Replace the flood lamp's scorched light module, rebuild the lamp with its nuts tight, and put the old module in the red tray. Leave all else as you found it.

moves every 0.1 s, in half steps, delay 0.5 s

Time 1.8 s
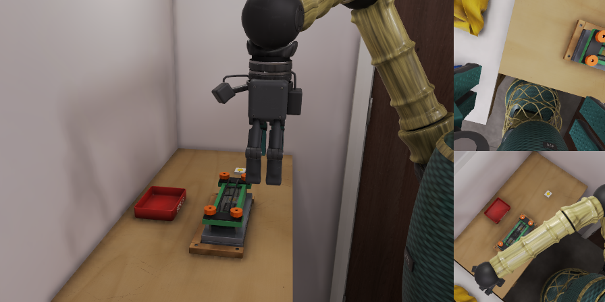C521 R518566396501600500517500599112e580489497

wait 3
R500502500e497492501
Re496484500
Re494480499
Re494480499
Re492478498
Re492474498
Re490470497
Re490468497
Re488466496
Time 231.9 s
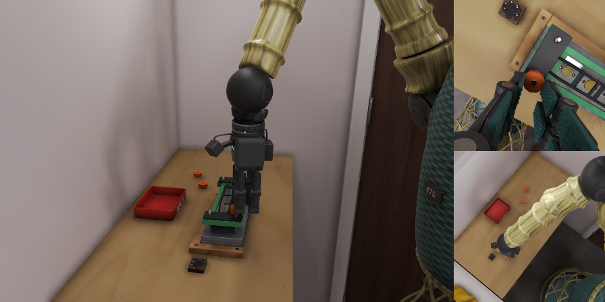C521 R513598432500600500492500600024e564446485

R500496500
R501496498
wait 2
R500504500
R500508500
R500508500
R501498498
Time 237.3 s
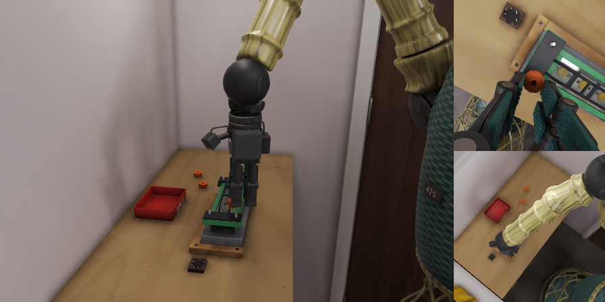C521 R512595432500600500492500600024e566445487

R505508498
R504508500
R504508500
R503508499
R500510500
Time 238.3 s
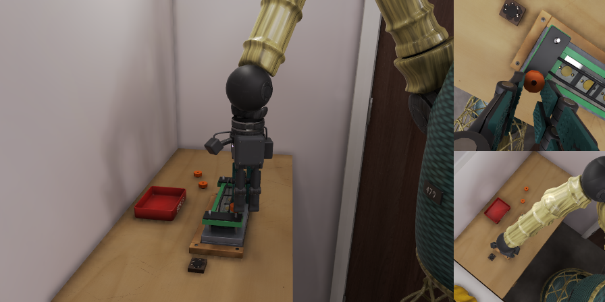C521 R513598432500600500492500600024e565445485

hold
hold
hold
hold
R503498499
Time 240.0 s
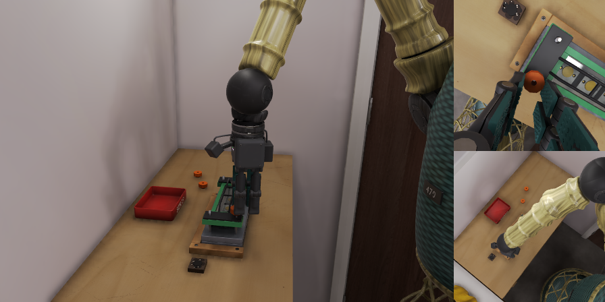C521 R513599432500600500492500600024e564446484

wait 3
R500500491498548499509
R499500486498598499500
R494500481500618500500
R491500484500620500500e532488397
R489500487500620500500e529496404
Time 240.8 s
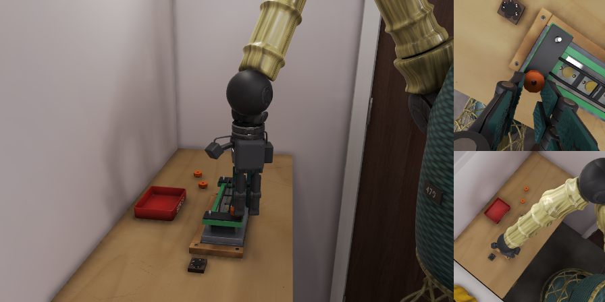C521 R513600432500600500492500600024e564446483

R487500491500620500500
R485500494500618500500
R485502499502618501500
R485502503502610501500e524512413
R488500505502600501500e508510455
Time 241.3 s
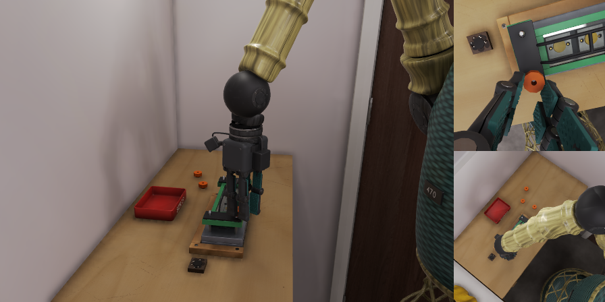C521 R512600428500600499573500568024e570442464

R490500506500580500500e499504486
R495500504500550500500e497502501
R503500499500498500510
R512500495500434500508e482492559
R517500493500394500500e475490584
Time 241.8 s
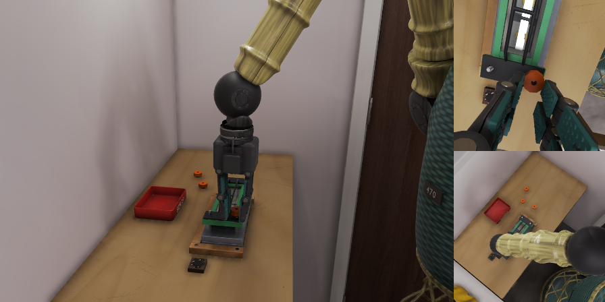C521 R507600427500600500595500469024e577444439

R517500498502380501500e473492592
R520500501502380501500
R520500504500382500500
R518498509500382500500
R513500514500382500500e468512606
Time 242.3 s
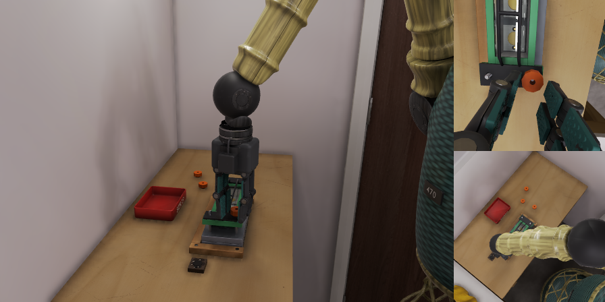C521 R508600427500600499596500471032e575444443

R511500517500380500500e463520612
R506500519500380500500e462528613
R503500515502404501500e469528592
R502500510502444501500e482520554
R501500498500502500491
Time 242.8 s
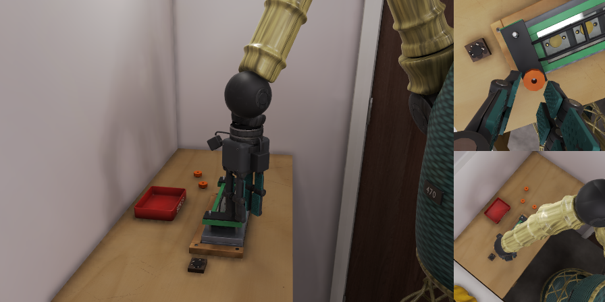C521 R512600428500600500568500573032e568443468

R499500486500566500500
R498498478501606498500
R493500478498620499497e533476395
R489500483498620499500e531482401
R484500487500620500500e531488401
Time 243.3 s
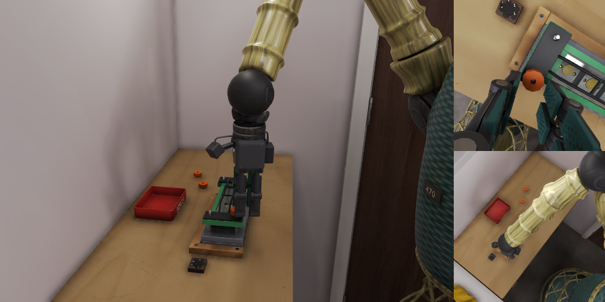C521 R514600432500600499495501600032e561449493

R482500491500620500500
R480500494499618502500
R480500499499620502500
R480500503500620500500e527508408
R484500505502598501500e519508426
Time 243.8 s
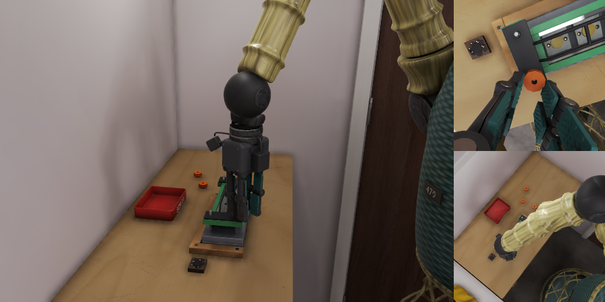C521 R511600427501600500587500550025e569443464

R491500504502556501500e514506453
R500500500501498503507e503500495
R512500495501434503500e490492544
R518500496502394501500e480490575
R519500499502380501500e476494587
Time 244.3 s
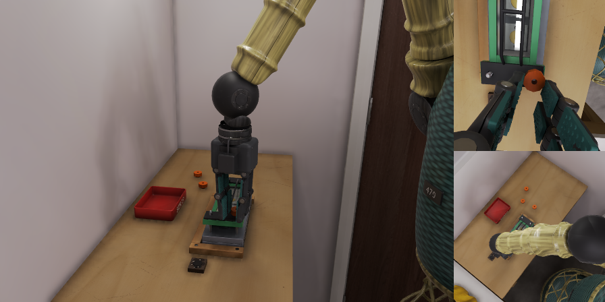C521 R506600427501600499586499449025e575444442

R520500501500380500500
R520498506500382500500
R517498511500382500500e472506599
R513500514500382500500e468514603
R509500516500382500500e466520606
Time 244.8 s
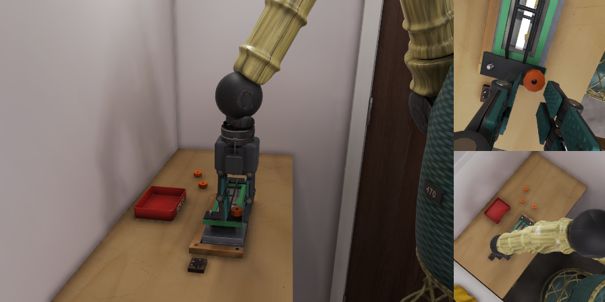C521 R508600427500600500600500493032e573443448

R507500517502382501500e464526610
R505500516502404501500
R502500510500444500500
R499500497500502500491
R499500486500566500500
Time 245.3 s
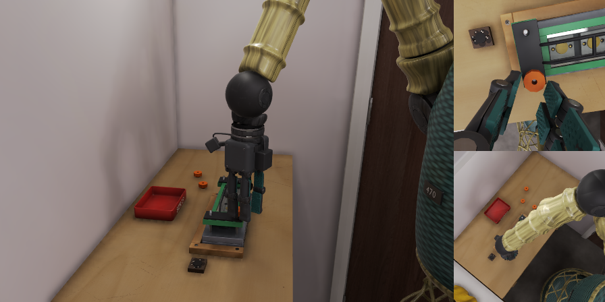C521 R513600430500600499540501592032e565445480

R498500478500606500500e532472402
R495500479500618500500
R490500481498622499500
R486500483498622499496
R483500489500620500500e526494405
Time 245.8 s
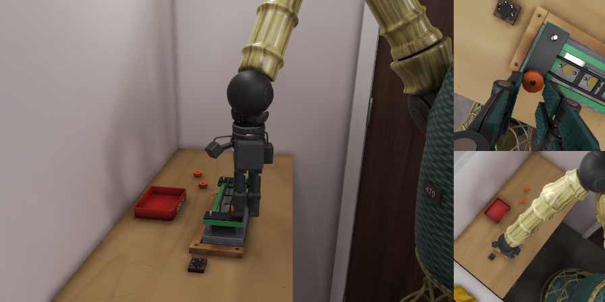C521 R513600431500600499516501599026e562447486

R481500492500620500500
R480500496499618502500
R479500500499618502500
R483500502501596503500e522510425
R490500502502558501500
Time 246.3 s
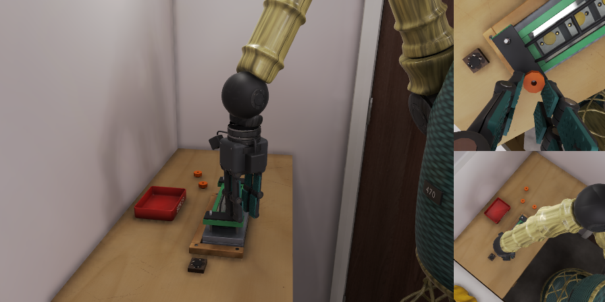C521 R511600427501600500592500540025e569443464

R494500499501526503500
R496500498
hold
R497500496500500500500
hold
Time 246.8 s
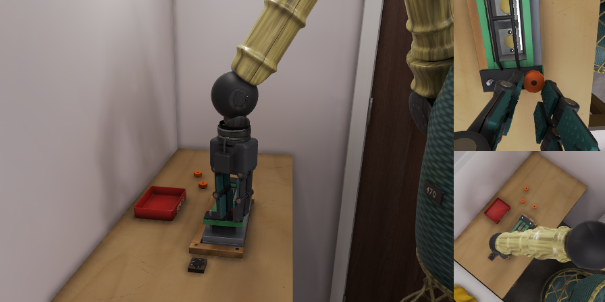C521 R506600428501600500584499445025e575444442

hold
R506500494499448502510
R514500491499400502507
R519500494498380499500e473490597
R519500499500380500500e471494600
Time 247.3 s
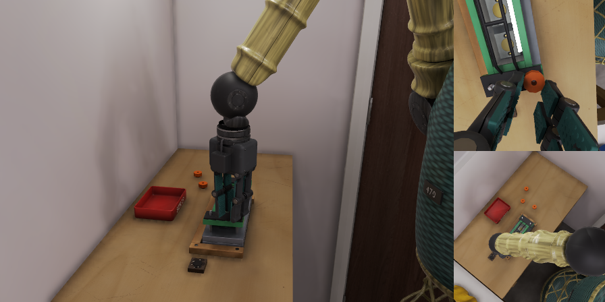C521 R506600428500600500579500439025e576445438

R519500503500380500500
R519498508500382500500
R516498513500382500500
R514500517500382500500e466516606
R508500518500382500500e463524612
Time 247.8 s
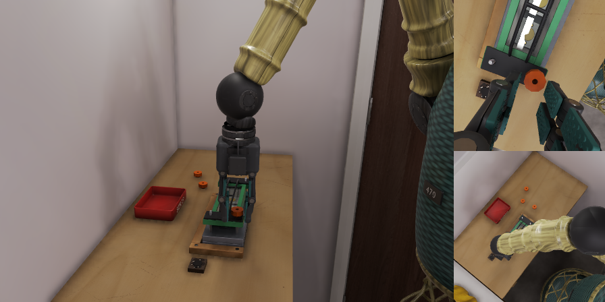C521 R509600427500600500600500504032e573443450

R504500518502388501500e466530606
R502500513502424501500e476524574
R500500504500468500490e488510530
R500500491500534500500
R499500481500590500500
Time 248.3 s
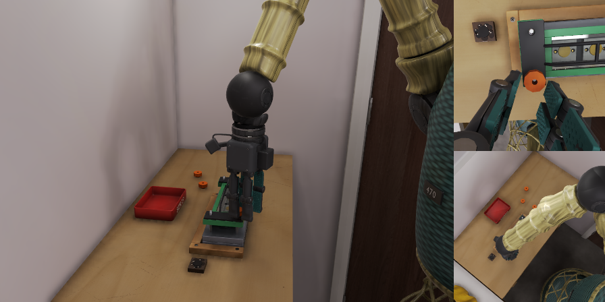C521 R513600429500600499540501592032e565445477

R495500479500618500500e533474395
R491500479498622499500e532480399
R486500483498622499496e530486398
R483500484500620500500e529492400
R481500490500620500500e531496401
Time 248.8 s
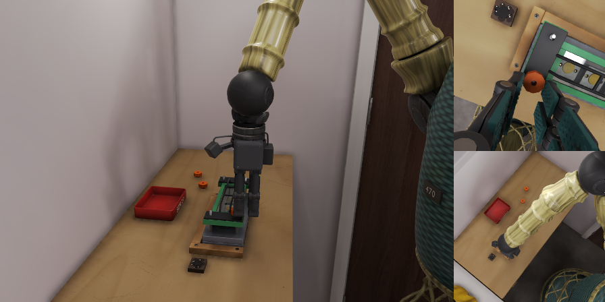C521 R513600431500600500525500597026e563446483

R479500493499620502500e529500404
R479500498499618502500
R480500503499612502500
R485500503501580503500
R493502501502534501510
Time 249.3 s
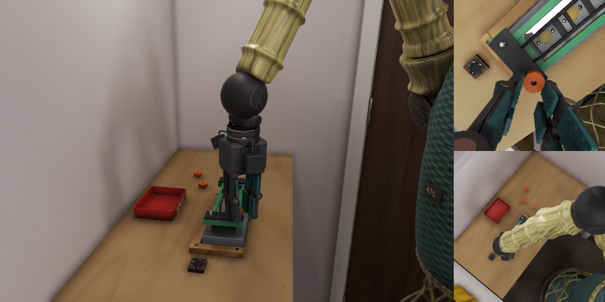C521 R510600427501600500598499519025e571443457

R503500495501466503507
R512500495501410503500e483490566
R519500499501386503500e477490590
R521500500500382500500
R521500502500380500500
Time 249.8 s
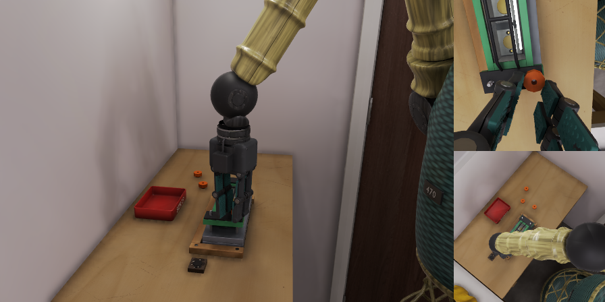C521 R506600427501600499582499443030e575445440

R519498508502382501500e474504595
R516498513502382501500
R512500516500384500500
R508500518500382500500
R504500518502388501500e464530605
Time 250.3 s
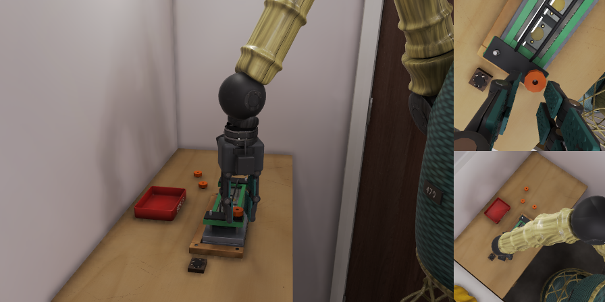C521 R510600427500600499596500527032e571443456

R502500513500424500500e473526576
R502500505500470500490e487512532
R500500491500534500500
R499500481501590498500
R495500479501616498500
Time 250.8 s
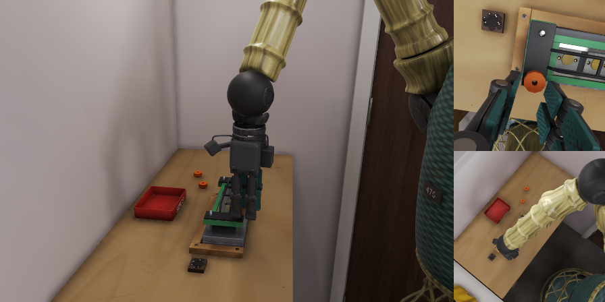C521 R514600431500600500509501600032e562448489

R491500479500620500500e534478394
R487500482500620500500
R483500486498620499500
R481500490499622502500
R479500493499622502500e529500404
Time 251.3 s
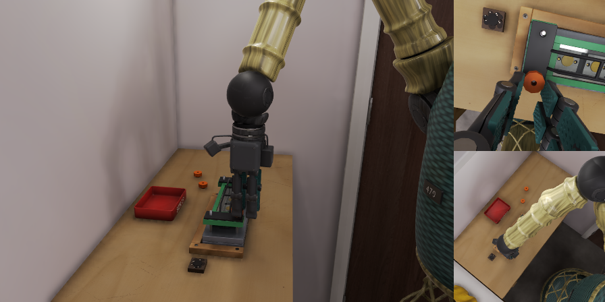C521 R513600430500600500547500588024e565445478

R479500498499620502500e525506411
R478500502500614500500e525510416
R485500503502580501500e518508437
R493500501501534503508e510504469
R502500496501468503500
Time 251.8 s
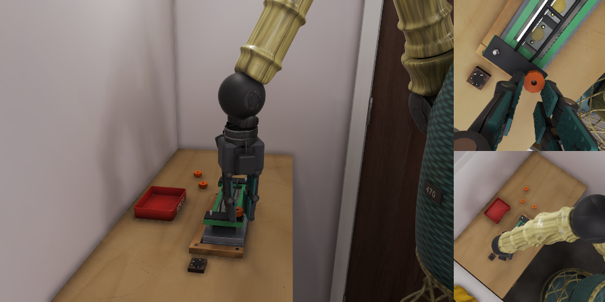C521 R509600427501600500600499509024e571443457

R513500493501410503500e485492562
R520500497499384502500e477490590
R520500501499382502500e475494593
R520500504502380501500e473498592
R517498507502382501500
